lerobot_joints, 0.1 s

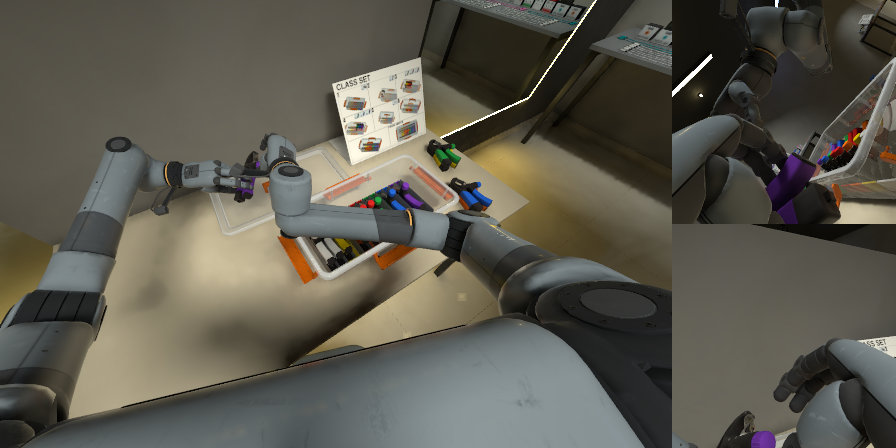R joints 43 28 -63 107 -17 -72 118, 606 71 271, 55 48 -68, 83 -41 38, 44, tips 17 16 123, 26 77 125, 6 77 124, -13 41 66. L joints 36 38 -14 67 122 -88 -103, 603 154 190, 18 -70 -69, 34 71 -62, 52, tips 16 -12 123, 27 -83 124, 6 -79 124, -14 -42 57. Torso joints 677. Base. Camera 120 -14 660, 55 -11 -83, -20 -98 0
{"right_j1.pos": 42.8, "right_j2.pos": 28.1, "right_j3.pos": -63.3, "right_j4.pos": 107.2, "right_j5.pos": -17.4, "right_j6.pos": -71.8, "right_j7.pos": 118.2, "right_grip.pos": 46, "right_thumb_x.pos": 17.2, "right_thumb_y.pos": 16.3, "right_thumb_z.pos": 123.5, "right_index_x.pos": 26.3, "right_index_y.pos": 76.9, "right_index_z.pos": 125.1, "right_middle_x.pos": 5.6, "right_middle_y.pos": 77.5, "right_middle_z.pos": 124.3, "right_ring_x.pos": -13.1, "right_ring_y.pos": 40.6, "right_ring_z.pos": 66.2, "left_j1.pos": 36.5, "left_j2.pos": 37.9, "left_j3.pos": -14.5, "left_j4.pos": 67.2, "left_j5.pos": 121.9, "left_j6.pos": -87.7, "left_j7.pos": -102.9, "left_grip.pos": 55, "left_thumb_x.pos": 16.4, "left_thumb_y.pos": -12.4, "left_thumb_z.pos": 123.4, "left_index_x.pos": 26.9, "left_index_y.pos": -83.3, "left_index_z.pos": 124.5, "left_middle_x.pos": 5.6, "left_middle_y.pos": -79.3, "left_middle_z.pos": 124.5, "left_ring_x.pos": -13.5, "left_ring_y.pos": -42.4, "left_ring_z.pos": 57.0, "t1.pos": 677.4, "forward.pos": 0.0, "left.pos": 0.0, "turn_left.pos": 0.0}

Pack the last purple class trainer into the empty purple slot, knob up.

{"right_j1.pos": 42.7, "right_j2.pos": 28.0, "right_j3.pos": -63.4, "right_j4.pos": 106.7, "right_j5.pos": -17.6, "right_j6.pos": -71.4, "right_j7.pos": 118.4, "right_grip.pos": 39, "right_thumb_x.pos": 17.2, "right_thumb_y.pos": 21.3, "right_thumb_z.pos": 123.5, "right_index_x.pos": 25.3, "right_index_y.pos": 70.9, "right_index_z.pos": 124.1, "right_middle_x.pos": 5.6, "right_middle_y.pos": 73.5, "right_middle_z.pos": 124.3, "right_ring_x.pos": -13.2, "right_ring_y.pos": 40.6, "right_ring_z.pos": 66.3, "left_j1.pos": 36.4, "left_j2.pos": 37.9, "left_j3.pos": -14.4, "left_j4.pos": 67.3, "left_j5.pos": 121.9, "left_j6.pos": -87.6, "left_j7.pos": -103.0, "left_grip.pos": 39, "left_thumb_x.pos": 19.2, "left_thumb_y.pos": -44.8, "left_thumb_z.pos": 115.7, "left_index_x.pos": 25.7, "left_index_y.pos": -67.2, "left_index_z.pos": 123.0, "left_middle_x.pos": 5.6, "left_middle_y.pos": -62.4, "left_middle_z.pos": 119.6, "left_ring_x.pos": -13.3, "left_ring_y.pos": -41.6, "left_ring_z.pos": 57.4, "t1.pos": 677.4, "forward.pos": 0.0, "left.pos": 0.0, "turn_left.pos": 0.0}
